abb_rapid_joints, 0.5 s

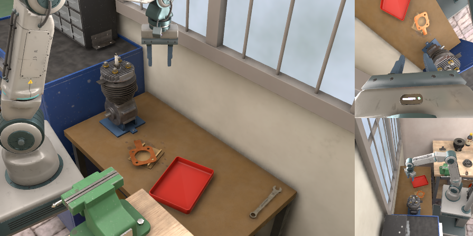R joints 17 13 23 99 -5 70 129, 516 23 346, 0 1 -100, -85 53 1, 50. Torso joints 502. Base. Camera -38 -881 943, 45 65 -61, 83 -56 2
MoveAbsJ [17.3,12.9,23.5,98.5,-4.6,69.7,128.9], vmax, fine, tool0;
g_MoveTo 50.1;
Set_torso [502.5];
Set_base [0.0,0.0,0.0];

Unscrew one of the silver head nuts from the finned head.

MoveAbsJ [25.0,17.6,16.3,91.6,-4.3,71.4,121.3], vmax, fine, tool0;
Set_base [-0.2,0.0,0.0];
